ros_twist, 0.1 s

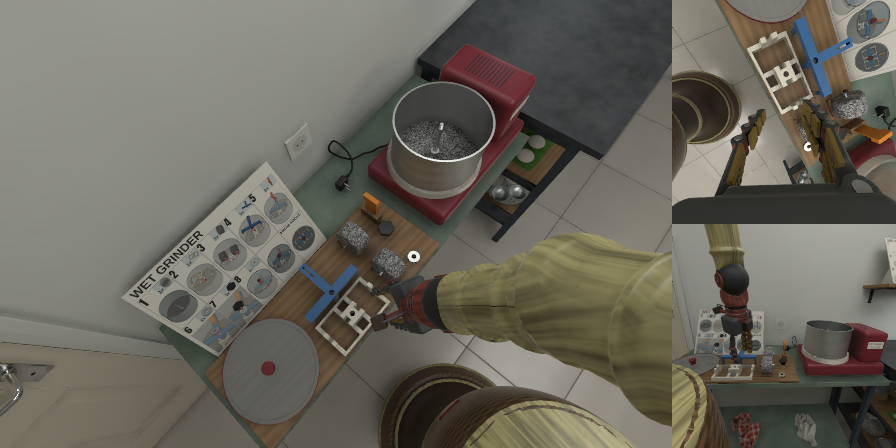R 434 -39 156, 30 11 -95, 93 -26 26, 60. Base. Camera 345 84 951, 36 -18 -91, -63 -77 -10

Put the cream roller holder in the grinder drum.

twist: {linear: {x: 0.032, y: 0.054, z: -0.012}, angular: {x: -0.08, y: 0.20, z: 0.21}}
gripper: {position: 0.060}
cmd_vel: {linear: {x: 0.000, y: 0.000}, angular: {z: 0.00}}
